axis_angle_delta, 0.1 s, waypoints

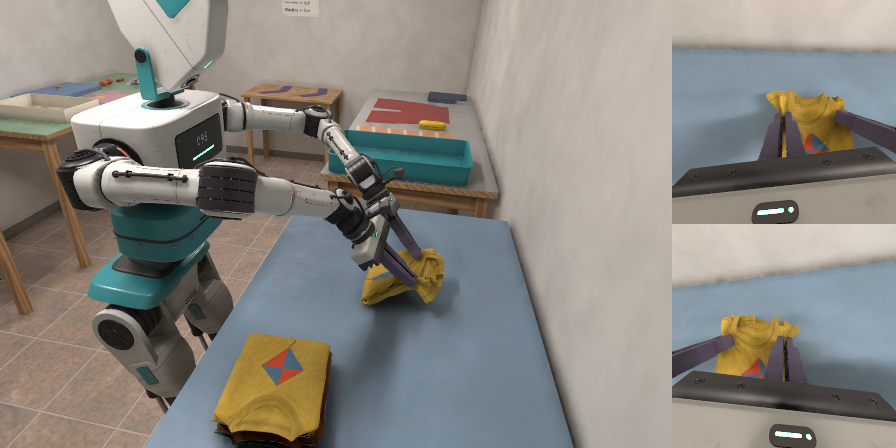R 652 -19 92, 68 14 -72, -7 -96 -26, 4. L 660 100 92, 66 -24 -71, -7 -96 26, 7. Base. Camera 639 -863 691, -17 86 -49, 98 21 3

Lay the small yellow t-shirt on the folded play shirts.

right position: -0.6 0.1 0.9; rotation: -0.10 -0.93 -0.35 1.7; gripper: 0.0
left position: -0.5 -0.1 1.0; rotation: -0.08 -0.95 0.32 1.6; gripper: 0.6
base: 0.0 0.0 0.0
